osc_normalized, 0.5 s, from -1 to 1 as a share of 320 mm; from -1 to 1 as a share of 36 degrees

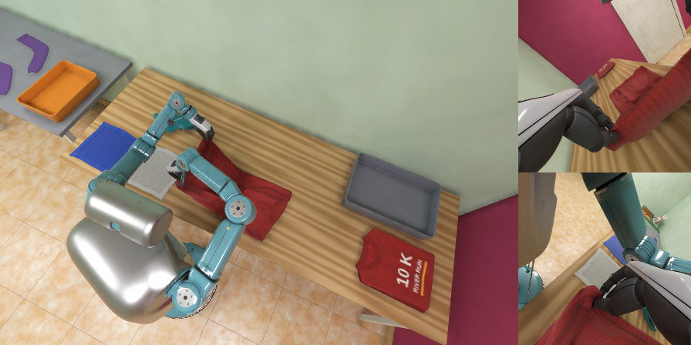R 333 164 232, 5 -16 -99, -30 94 -17, 0, tips 16 42 124, 21 59 124, 2 52 126. L 558 239 233, 5 -17 -98, -31 94 -18, 1, tips 16 -31 124, 21 -47 125, 3 -46 125. Base. Camera 159 -352 1296, 37 25 -90, 68 -73 8

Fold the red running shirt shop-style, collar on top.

[-0.003, 0.000, 0.053, 0.000, 0.000, 0.000, 1.00, 0.000, 0.000, 0.000, 0.000, 0.000, 0.000, 0.000, 0.000, 0.000, -0.003, -0.001, 0.055, 0.000, 0.000, 0.000, 1.00, 0.000, 0.000, 0.000, 0.000, 0.000, 0.000, 0.000, 0.000, 0.000, 0.000, 0.000, 0.000]
